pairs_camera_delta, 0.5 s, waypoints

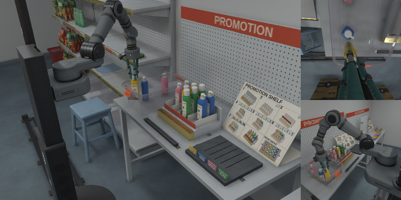R -108 -158 1982, 6 89 45, 97 6 -24, 32. Base. Camera 944, -5 -89 -45

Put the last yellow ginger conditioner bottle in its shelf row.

position x=+99 y=-68 z=-152 rotation rx=+0.1 ry=+0.2 rz=+0.3 grip=-32 | base forward=+0 left=+0 turn_left=+0.0
